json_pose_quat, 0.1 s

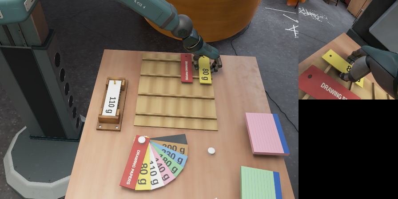R -53 742 845, -9 -1 -100, -1 100 -1, 40, tips 15 20 124, 21 75 125, 4 75 125. Base. Camera 754 577 1583, -65 -4 -76, -7 100 1
{"arm": {"position": [-0.053, 0.742, 0.845], "rotation": [0.043, 0.004, -0.999, 0.005], "gripper": 0.040, "thumb": [0.015, 0.020, 0.124], "index": [0.021, 0.075, 0.125], "middle": [0.004, 0.075, 0.125]}, "base": [0.000, 0.000, 0.000]}

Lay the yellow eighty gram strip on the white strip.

{"arm": {"position": [-0.053, 0.742, 0.857], "rotation": [0.043, 0.004, -0.999, 0.004], "gripper": 0.024, "thumb": [0.016, 0.037, 0.120], "index": [0.020, 0.062, 0.123], "middle": [0.004, 0.067, 0.123]}}
